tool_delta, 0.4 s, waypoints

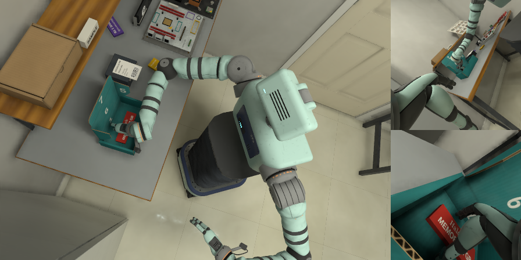R -115 1124 327, 5 98 20, -96 0 27, 81, tips 13 -10 103, 18 87 105, 3 88 105. L 209 1007 -82, -34 89 29, 59 44 -67, 81, tips 13 11 103, 18 -89 104, 4 -89 106. Base. Camera 1961, 18 94 29, 98 -19 0

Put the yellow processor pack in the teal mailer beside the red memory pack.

R498500489t500500500i500501500m500500500 L500500500500500500500t500500500i500500500m500500500 B500500500
